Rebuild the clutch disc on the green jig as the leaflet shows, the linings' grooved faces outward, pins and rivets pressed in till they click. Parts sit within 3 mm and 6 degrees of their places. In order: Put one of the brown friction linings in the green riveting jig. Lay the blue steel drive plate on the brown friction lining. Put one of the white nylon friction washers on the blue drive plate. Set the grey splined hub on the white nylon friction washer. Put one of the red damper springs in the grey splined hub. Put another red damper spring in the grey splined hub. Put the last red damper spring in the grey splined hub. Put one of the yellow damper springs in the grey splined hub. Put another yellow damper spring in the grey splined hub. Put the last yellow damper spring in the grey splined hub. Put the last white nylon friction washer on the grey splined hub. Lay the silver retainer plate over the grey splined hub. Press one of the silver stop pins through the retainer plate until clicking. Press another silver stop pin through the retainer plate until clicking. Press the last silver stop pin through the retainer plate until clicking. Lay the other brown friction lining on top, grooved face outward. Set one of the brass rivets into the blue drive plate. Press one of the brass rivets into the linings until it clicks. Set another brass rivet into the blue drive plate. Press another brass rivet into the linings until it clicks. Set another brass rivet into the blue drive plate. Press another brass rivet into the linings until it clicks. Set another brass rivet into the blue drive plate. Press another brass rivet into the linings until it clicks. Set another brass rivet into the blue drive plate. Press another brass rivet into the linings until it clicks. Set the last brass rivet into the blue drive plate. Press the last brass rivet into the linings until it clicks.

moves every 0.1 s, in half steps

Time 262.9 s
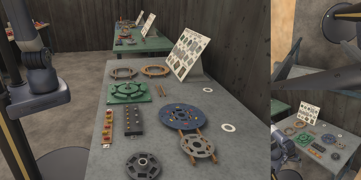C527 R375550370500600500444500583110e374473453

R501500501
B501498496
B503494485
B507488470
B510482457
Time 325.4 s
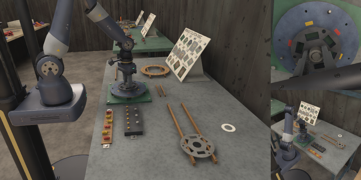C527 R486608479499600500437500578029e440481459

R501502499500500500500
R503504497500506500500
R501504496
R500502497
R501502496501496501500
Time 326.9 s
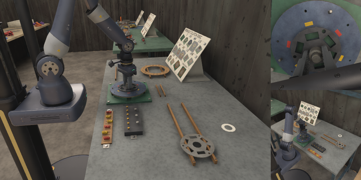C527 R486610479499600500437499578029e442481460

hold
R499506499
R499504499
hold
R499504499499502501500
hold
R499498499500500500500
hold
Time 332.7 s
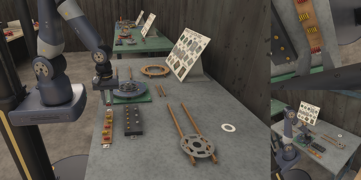C527 R466605429500600500400500493024e423473438

R525458551500526500500
R534480562500532500500
R534494565503536500500
R534500565503536500500
R534500565501536499500
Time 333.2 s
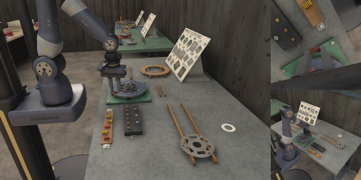C527 R474599445500600500403500523024e422473443

R534502565500536500500
R534502565501536501500
R534500565503536500500
R535498564501534499500
R534500562500534500500
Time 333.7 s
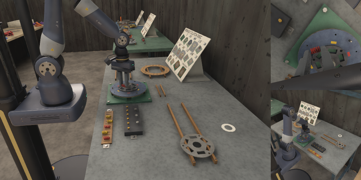C527 R483599463500600500416501554024e430475450

R534500565501536501500
R534500565503536500500
R532502564501534499500
R531512560501532499500
R527526550500528500500
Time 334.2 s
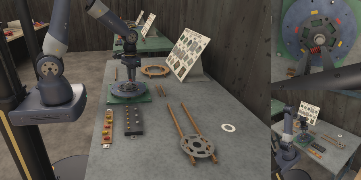C527 R492600481500600500438500578024e438480458

R517534531500518500500
R507532513501508499500
R501518501
hold
hold
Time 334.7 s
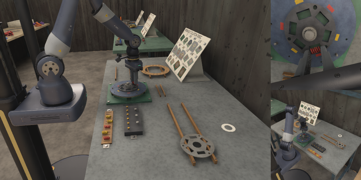C527 R495607486501600500445500583024e444483462

R497500497
R497502497
R497504497
R499508499
R499510499
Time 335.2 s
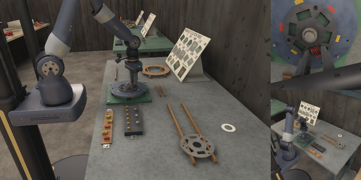C527 R495608485500600500445500583024e445484462

R499510499
R499510499
R499506499
R499502499
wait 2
R500500497500500500510
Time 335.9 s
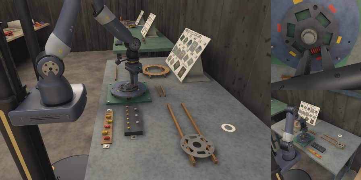C527 R494610485501600500445500583024e446485463

R500500497500500500505
hold
R499498499
R499494499
R499482499
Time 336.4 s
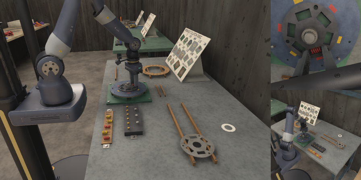C527 R495610485500600500445500583029e446485463

R497468494500498500500
R492460474500492500500
R482462450501484501500
R475476426501476501500
R469490409500470500506
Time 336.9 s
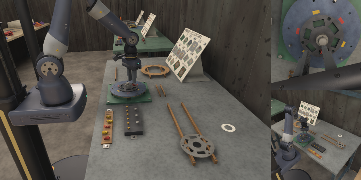C527 R491602476500600501435499576029e438479456

R468498402499468499500
R468500402499468499500
R468500402499466501500
R468500405499468501500
R468500402499468499500
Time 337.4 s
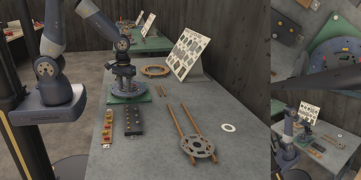C527 R483601449500600501415499553035e431475445

R468500402499468499500
R469500404497468500500
R469500404497468500500
R469500404499468501500
R469500404499468501500
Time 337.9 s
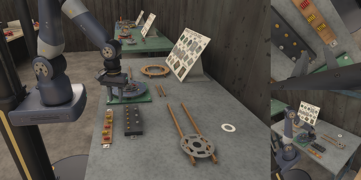C527 R475601425500600501404500528035e426474436

R471500402497466500500
R471506405499468499500
R476528425499476501500
R485546448499482501500
R493546470
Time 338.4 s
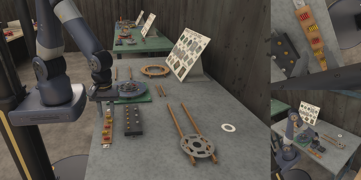C527 R467607401500600501400500499035e429477425

R497536491497498500500
R500520500
hold
hold
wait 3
R499500501
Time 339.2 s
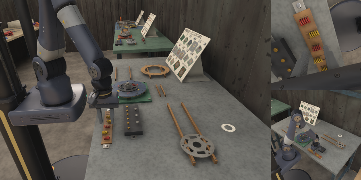C527 R467612400500600500400500498035e433479422

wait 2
R500500500
R500510500500498500500
R499520499500496500500
R499522499
R499518499
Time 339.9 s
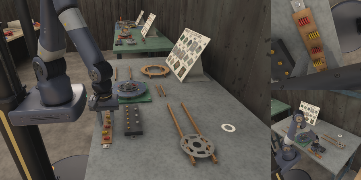C527 R467615400499600500400499497035e436480420

R500512500
hold
hold
R500498500501500499485
hold
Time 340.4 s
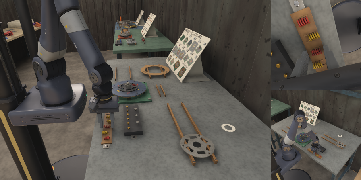C527 R467617400500600500400500497034e437481419

hold
hold
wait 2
R500484500
R499466501
R499444501
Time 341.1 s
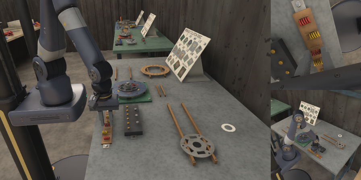C527 R467614400500600501400500497024e434479421

R500428508
R510434535
R517456565
R522478585500498500500
R525492593
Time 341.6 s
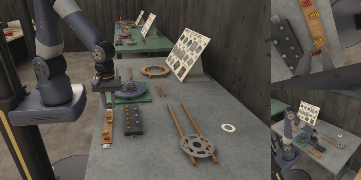C527 R470599410500600500400500496024e422473434

R528500596
R526502595503498500500
R526502595
R526500595
R526500595
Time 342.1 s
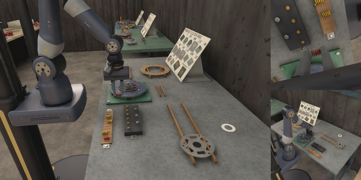C527 R477599436500600499400500495024e425474441

R528500596
R529500598501498501500
R526504595
R525516585
R521530569501500499500
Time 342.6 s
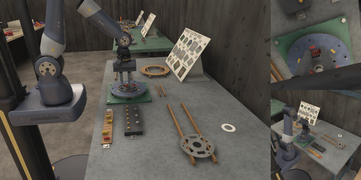C527 R485600464499600499400499494024e432476450

R513536541
R504532516
R501518501
hold
R499500499
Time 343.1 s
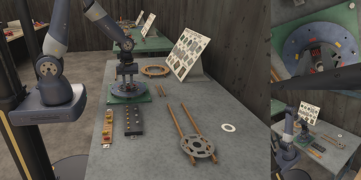C527 R487607470500600500400500494024e439479454

hold
R499500499
R499502499
R499506499
R499508499
R499510499
